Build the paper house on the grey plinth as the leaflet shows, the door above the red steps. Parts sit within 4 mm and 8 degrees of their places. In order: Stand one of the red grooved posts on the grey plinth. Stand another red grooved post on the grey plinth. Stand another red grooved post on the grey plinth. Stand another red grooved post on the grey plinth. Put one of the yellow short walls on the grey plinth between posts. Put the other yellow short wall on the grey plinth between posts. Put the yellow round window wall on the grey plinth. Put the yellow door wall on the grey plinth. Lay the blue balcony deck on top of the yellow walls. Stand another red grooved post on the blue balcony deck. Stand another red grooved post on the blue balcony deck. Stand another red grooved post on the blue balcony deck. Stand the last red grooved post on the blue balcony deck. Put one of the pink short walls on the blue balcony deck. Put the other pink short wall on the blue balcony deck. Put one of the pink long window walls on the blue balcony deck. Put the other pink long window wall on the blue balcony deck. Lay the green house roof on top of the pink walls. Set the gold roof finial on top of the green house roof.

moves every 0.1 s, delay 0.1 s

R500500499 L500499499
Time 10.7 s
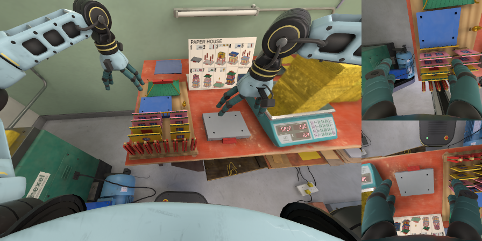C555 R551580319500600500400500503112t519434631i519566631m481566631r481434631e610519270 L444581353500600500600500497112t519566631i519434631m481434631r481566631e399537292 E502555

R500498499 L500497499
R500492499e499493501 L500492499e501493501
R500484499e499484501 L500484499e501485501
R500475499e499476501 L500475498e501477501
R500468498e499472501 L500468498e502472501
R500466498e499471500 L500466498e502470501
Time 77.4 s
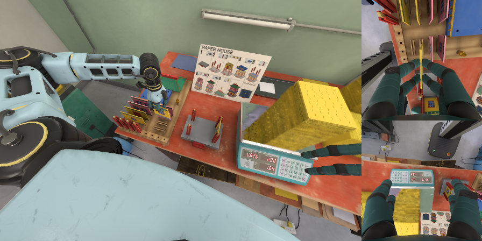C560 R591573262500600500403500522112t519434631i519566631m481566631r481434631e621540195 L476619340500600500546500589000t519505631i519492631m481492631r481506630e405552316 E525560

L518479497500526501500
L520481496500526501500
L521483496500526500500
L523485496499526500500
L524486496499526500500
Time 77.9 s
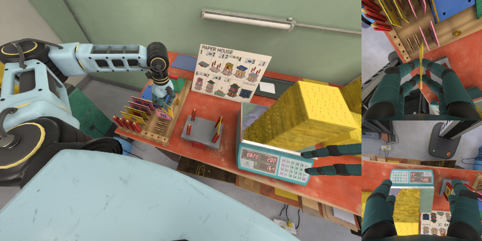C560 R591573261500600500403500522112t519434631i519566631m481566631r481434631e621540195 L484611339499600500574501567000t519505631i519492631m481492631r481506630e411550321 E525560

Re500500501 L524487496500526501500e523492514
L525489496500526501500
L525490496500526501500
L525491496500526500500
L526493495500526500500
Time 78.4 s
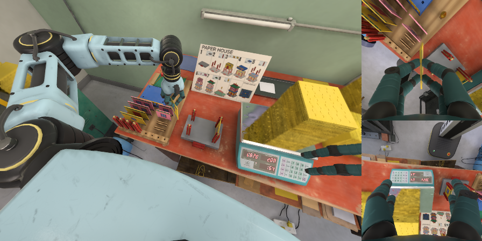C560 R591573261500600500403500522112t519434631i519566631m481566631r481434631e621540195 L494607338497600500593503537000t519505631i519492631m481492631r481506630e420547326 E525560

L526494496500525500500
L526496495500525500500
L527498496500526500500
L527499495500526500500
L527500495500526500500
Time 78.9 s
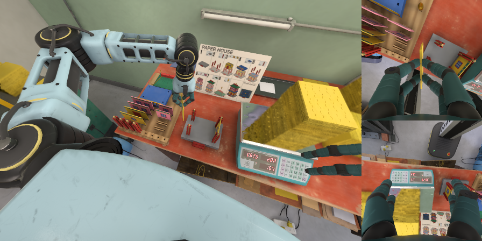C560 R591573261500600500403500522112t519434631i519566631m481566631r481434631e621540195 L504605336496600501600504506000t519505631i519492631m481492631r481506630e429547330 E525560

L526501495500526500500
L525503495500524500500
L523506496500521500500
L516510497500515500500
L509512498
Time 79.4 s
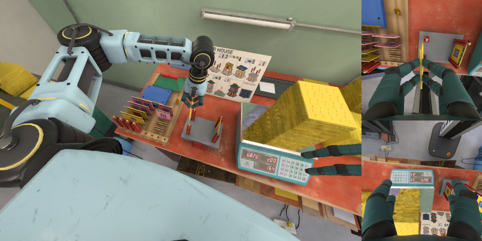C560 R591573261500600500403500522112t519434631i519566631m481566631r481434631e621540195 L515607335496600501596504471000t519505631i519492631m481492631r481506630e441548332 E525560

L503510499
hold
hold
hold
hold
hold
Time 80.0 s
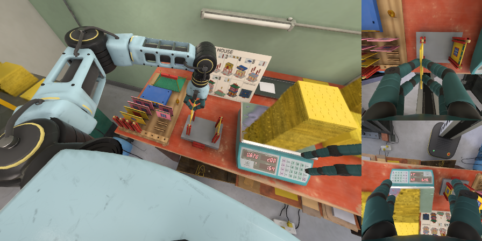C560 R591573261500600500403500522112t519434631i519566631m481566631r481434631e621540195 L516610335496600502595504468000t519505631i519492631m481492631r481506630e442549332 E525560

hold
hold
L498499500
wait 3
L498500499t500480489i500531479
L498502499500501500500
L499504499500502500500
L499506499
L499506499
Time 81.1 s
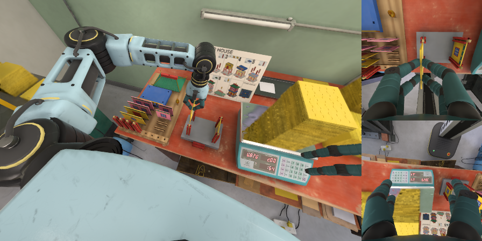C560 R591573261500600500403500522112t519434631i519566631m481566631r481434631e621540195 L516610335496600502594504467000t519505631i519492631m481492631r481506630e442549332 E525560

L499506499500501500500
L499506499
L499507499
L499507499
L499507499
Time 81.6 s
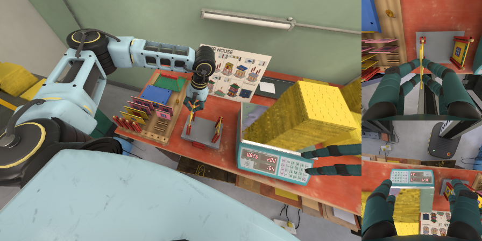C560 R591573261500600500403500522112t519434631i519566631m481566631r481434631e621540195 L516613335496600502594504466000t519505631i519492631m481492631r481506630e442550333 E525560

L499506499
L498506500
L498506500
hold
L499502499
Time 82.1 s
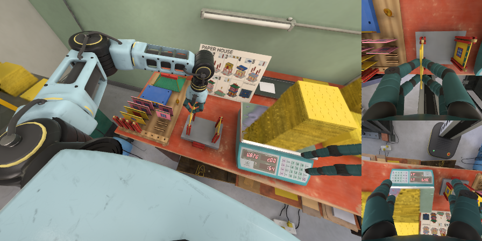C560 R591573261500600500403500522112t519434631i519566631m481566631r481434631e621540195 L516616335496600502594504466000t519505631i519492631m481492631r481506630e442551332 E525560

Le502496501
hold
hold
hold
hold
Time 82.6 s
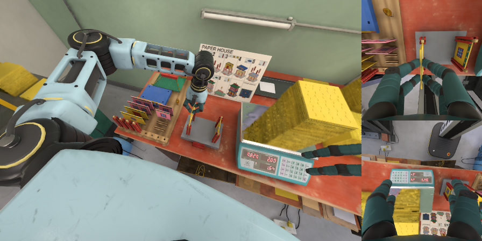C560 R591572261500600500403500522112t519434631i519566631m481566631r481434631e621540195 L516616335496600502594504466000t519505631i519492631m481492631r481506630e442550333 E525560

L499507500
L499516500
L499526499
L499534499
L499538499
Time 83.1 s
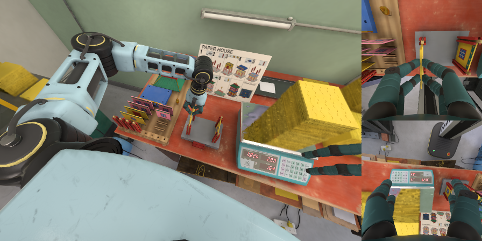C560 R591572261500600500403500522112t519434631i519566631m481566631r481434631e621540195 L516623335496600501594505466000t519505631i519492631m481492631r481506630e443553333 E525560

L499539499
L498535499
L498530499
L498524499
L499517499
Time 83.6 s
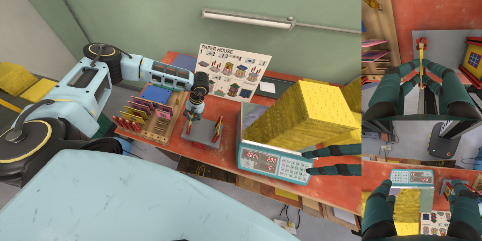C560 R591572261500600500403500522112t519434631i519566631m481566631r481434631e621540195 L516636335496600501594505466000t519505631i519492631m481492631r481506630e445559332 E525560

L499510499
hold
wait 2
Lt500485493i500525486m500524486r500479487
Lt500495498i500509496m500509496r500492496
Lt500501500i500499500m500499500r500501500
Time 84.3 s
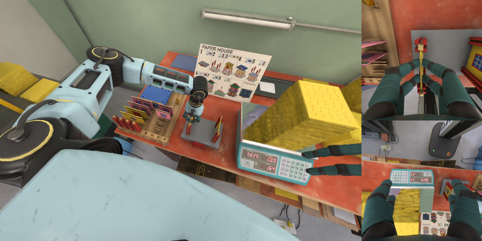C560 R591572261500600500403500522112t519434631i519566631m481566631r481434631e621540195 L516639335496600502594504466000t519506631i519491631m481492631r481507631e445560332 E525560

Lt500503500i500497500m500497500r500503500
Lt500505500i500495500m500495500r500505500
Lt500513500i500488500m500488500r500512500
Li500490500m500490500
Lt500507500i500495500m500494500r500507501
hold
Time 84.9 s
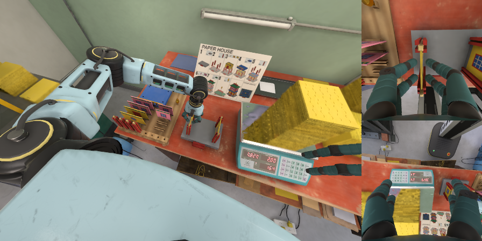C560 R591572261500600500403500522112t519434631i519566631m481566631r481434631e621540195 L516639335496600502594504466022t519519631i519480631m481481631r481518631e445560332 E525560

hold
L499498499
L499492500
L498484500
L493475500500498500500
L486470501500496500500
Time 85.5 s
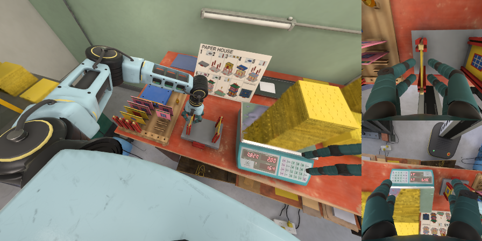C560 R591572261500600500403500522112t519434631i519566631m481566631r481434631e621540195 L515636335496600502594504466022t519519631i519481631m481481631r481519632e444559332 E525560

L474475502500490500500
L463484504500483500500
L455493505500479500500
L452499506500476500500
L451502506500476500500
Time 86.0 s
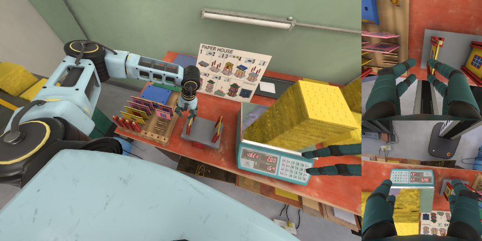C560 R591572261500600500403500522112t519434631i519566631m481566631r481434631e621540195 L504629336496600501599504484022t519519631i519481631m481481631r481519632e430555330 E525560

L451503506500475500500
L451503505500475500500e458497481
L451503505500475500500e459495479
L451503505500476499500
L451503505500476500500
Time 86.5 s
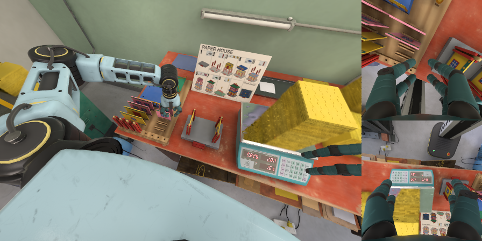C560 R591573261500600500403500522112t519434631i519566631m481566631r481434631e621540195 L485630339497600500598503518022t519519631i519481631m481481631r481519632e413555322 E525560

L451502505500476500500
L451502505500475500500
L451502506500475500500
L451503505500475500500
L451503505501476500500
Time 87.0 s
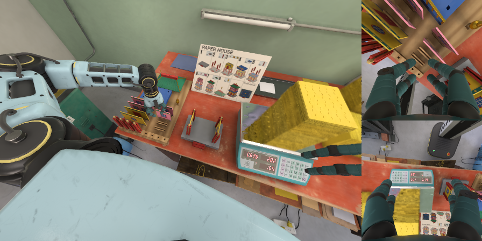C560 R591573261500600500403500522112t519434631i519566631m481566631r481434631e621540195 L466632342498600500587502550022t519519631i519481631m481481631r481519632e399554310 E525560

L451503505501476500500
L451502505501476500500
L452502505500475500500
L452502505500475499500
L452503505500475499500
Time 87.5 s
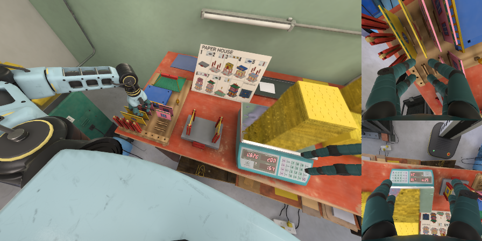C560 R591573262500600500403500522112t519434631i519566631m481566631r481434631e622540195 L447633344499600500565501576022t519519631i519481631m481481631r481519632e390552298 E525560

L451503505500476500500
L453503505501477500500
L459505505501480500500e493499481
L467507503500484500500e495500486
L478510502500489500500e499502494
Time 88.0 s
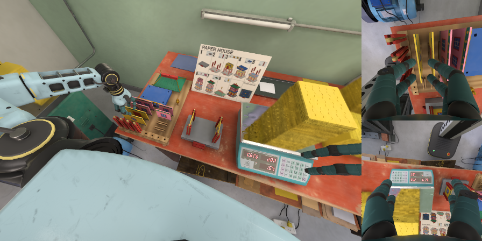C560 R591573262500600500403500522112t519434631i519566631m481566631r481434631e622540195 L429634347500600500538500592022t519519631i519481631m481481631r481519632e386551289 E525560

L488512500e500502499
L495509500
hold
hold
hold
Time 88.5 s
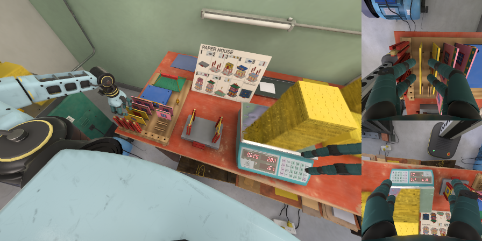C560 R591573262500600500403500522112t519434631i519566631m481566631r481434631e622540195 L424638347500600500532500595022t519519631i519481631m481481631r481519632e385551289 E525560

hold
hold
L501500499
L502500499
hold
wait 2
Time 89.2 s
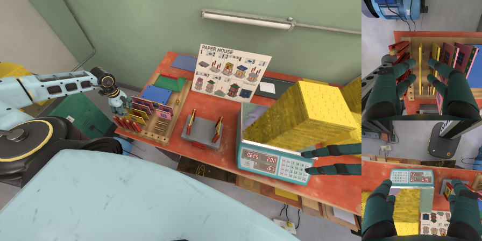C560 R591573262500600500403500522112t519434631i519566631m481566631r481434631e622540195 L425638347500600500532500595022t519519631i519481631m481481631r481519632e386551289 E525560

hold
L500505498t500494500i500505500m500505500r500494500
L500511498
L500515498t500494500i500506500m500505500r500494500
L500515499t500494500i500506500m500506500r500494500
L500512499t500494500i500506500m500505500r500494500
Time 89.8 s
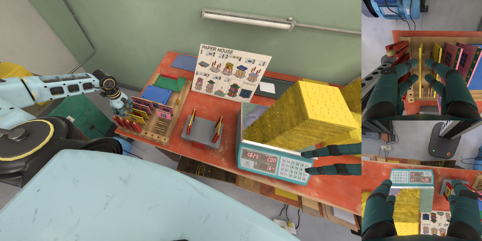C560 R591573262500600500403500522112t519434631i519566631m481566631r481434631e622540195 L425642347500600500532500595009t519512631i519487631m481486631r481513632e386552291 E525560

L500508499t500494500i500506500m500505500r500494500
Lt500494500i500506500m500506500r500494500
L500502499t500499500i500501500m500505500r500495500
Lt500496498i500506497m500506498r500494497
Lt500488493i500519490m500517491r500483490
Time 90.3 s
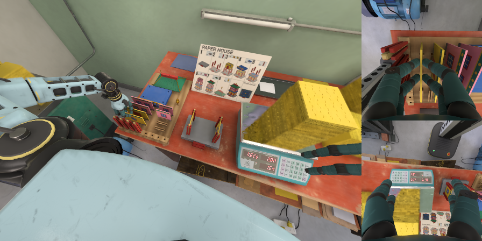C560 R591573262500600500403500522112t519434631i519566631m481566631r481434631e622540195 L425644347500600500532500595001t519508632i519490632m481490632r481508632e387552292 E525560

Lt500481489i500529483m500527483r500473482
L500499499t500479488i500531480m500530480r500470480
L500492498
L500483499t500481489m500529481
L501470499
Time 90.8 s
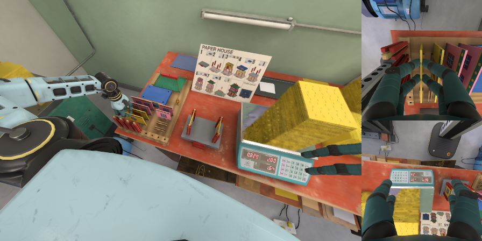C560 R591573262500600500403500522112t519434631i519566631m481566631r481434631e622540195 L425643347500600500532500595000t519506630i519492631m481492631r481506631e386552291 E525560

L503460499
L511449498
L520444498
L534445498
L546450498
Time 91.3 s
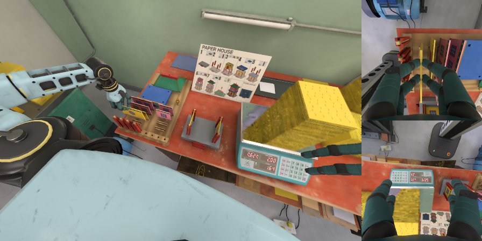C560 R591573262500600500403500522112t519434631i519566631m481566631r481434631e622540195 L430624347500600500532499595000t519506630i519492631m481492631r481506631e385550288 E525560

L557460497
L565469496
L569476496500500500500
L571480496
Re500500499 L571482495e536497550
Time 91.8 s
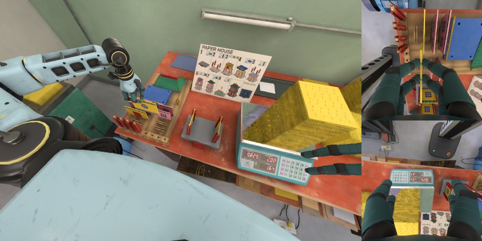C560 R591573262500600500403500522112t519434631i519566631m481566631r481434631e622540195 L452612346500600500532500595000t519506630i519492631m481492631r481506631e390551298 E525560

L572484495e542495549
L572487496e548493548
L572489496
L572491496
L572493496
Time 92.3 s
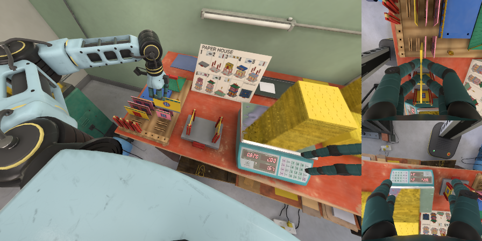C560 R591573261500600500403500522112t519434631i519566631m481566631r481434631e621540195 L481607345499600500532500595000t519506630i519492631m481492631r481506631e406549318 E525560

L573496495
L573498495
L572499495501500499500
L570500496e567499515
L564501496e561497509
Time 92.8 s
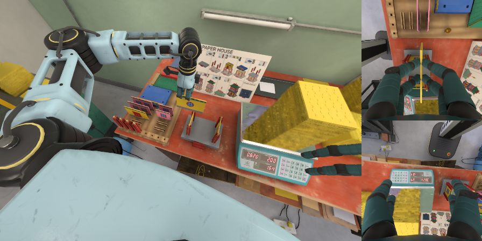C560 R591573261500600500403500522112t519434631i519566631m481566631r481434631e621540195 L512605343499600500532500595000t519506630i519492631m481492631r481506631e437548332 E525560

L557501497e556499505
L547503497e548502501
L537506498e538503499
L523511499
L511512500
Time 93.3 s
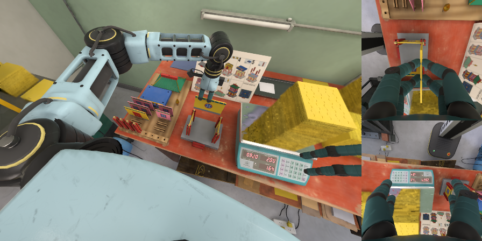C560 R591573261500600500403500522112t519434631i519566631m481566631r481434631e621540195 L531607342499600500532500595000t519506630i519492631m481492631r481506631e455549333 E525560

L503509500
hold
hold
hold
Lm500529480
hold
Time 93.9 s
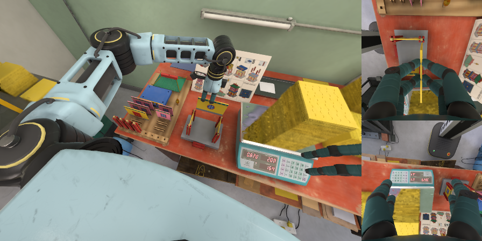C560 R591573261500600500403500522112t519434631i519566631m481566631r481434631e621540195 L532609342500600501532499595000t519506630i519492631m481492631r481506631e456550333 E525560

L498500500
hold
L497500500
L497500500
L497500500
hold
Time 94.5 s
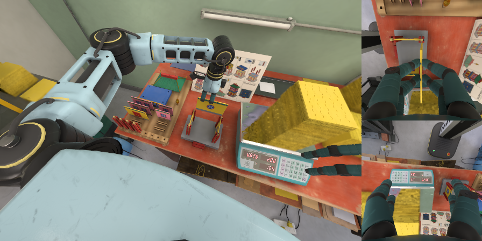C560 R591573261500600500403500522112t519434631i519566631m481566631r481434631e621540195 L532610343500600501532499595000t519506630i519492631m481492631r481506631e456550333 E525560

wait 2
L498500500
L498502500498501500500
L497504500497501501500
L498506500
L498506500
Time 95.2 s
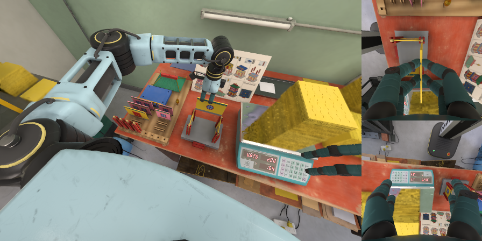C560 R591573261500600500403500522112t519434631i519566631m481566631r481434631e621540195 L531611343499600498533502595000t519506630i519492631m481492631r481506631e456550333 E525560

L498507500
L498506499t500482490i500531480r500471481
L499506499
L499506499
L499507499
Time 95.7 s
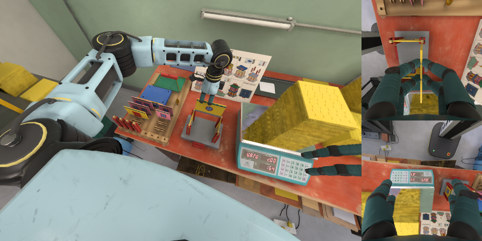C560 R591573261500600500403500522112t519434631i519566631m481566631r481434631e621540195 L531614343499600498533502595000t519506630i519492631m481492631r481506631e456552332 E525560

L499507499
L499507499
L499506499
hold
hold
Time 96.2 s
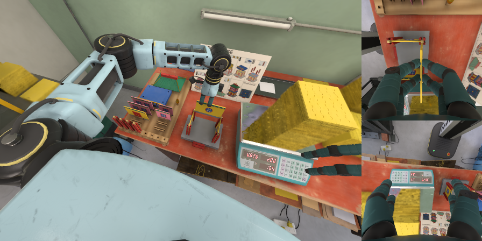C560 R591573261500600500403500522112t519434631i519566631m481566631r481434631e621540195 L531616343499600498533502595000t519506630i519492631m481492631r481506631e456553332 E525560

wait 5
L499499499
hold
hold
L499506499
L499515499
L498526499
L498534500
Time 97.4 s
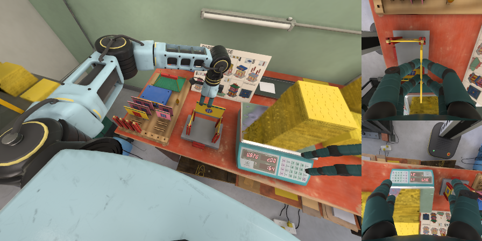C560 R591573261500600500403500522112t519434631i519566631m481566631r481434631e621540195 L531619343499600498533502595000t519506630i519492631m481492631r481506631e457555332 E525560

L498538500
L499538500
L499535499i500531479m500530479
L499531499
L499523499
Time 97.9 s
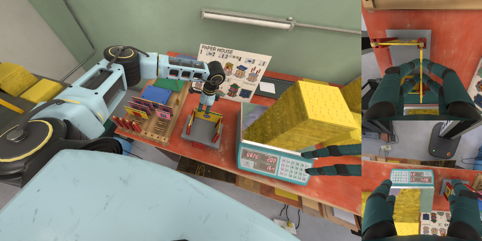C560 R591573261500600500403500522112t519434631i519566631m481566631r481434631e621540194 L531634343498600498533502595000t519506630i519492631m481492631r481506631e459561331 E525560

L498517499
L498510499
hold
hold
hold
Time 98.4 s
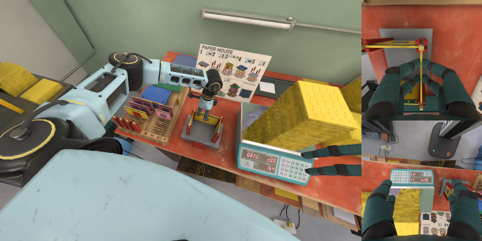C560 R591573261500600500403500522112t519434631i519566631m481566631r481434631e621540195 L531639343499600498533502595000t519506630i519492631m481492631r481506631e459563331 E525560

Lt500491496i500517491m500516491r500484492
Lt500500501i500500501m500499500r500499500
Lt500502500i500498500m500498500r500502500
Lt500504500i500496500m500496500r500504500
Lt500511499i500490499m500491499r500512499
Lt500512500i500489499m500489500r500513499
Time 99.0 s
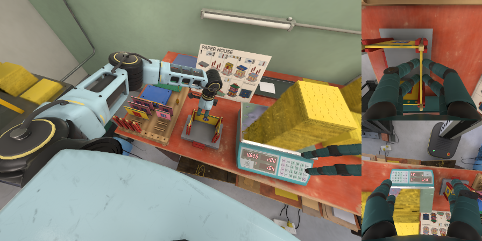C560 R591573261500600500403500522112t519434631i519566631m481566631r481434631e621540195 L531640343499600498533502595008t519511631i519487631m481487631r481511631e459563331 E525560

Lt500508500i500493500m500493500r500509500
hold
L499495500
L499488500i500501500
L495478500
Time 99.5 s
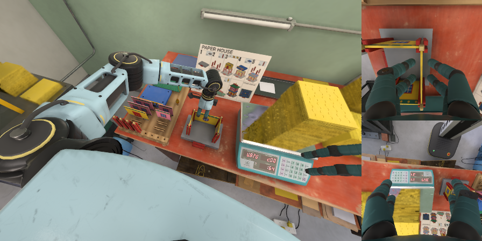C560 R591573261500600500403500522112t519434631i519566631m481566631r481434631e621540195 L531639343499600498533502595023t519519631i519480631m481481631r481520631e459563331 E525560

L489469500r500499500
L476468502
L459474504
L444482506
L433488507500500500500
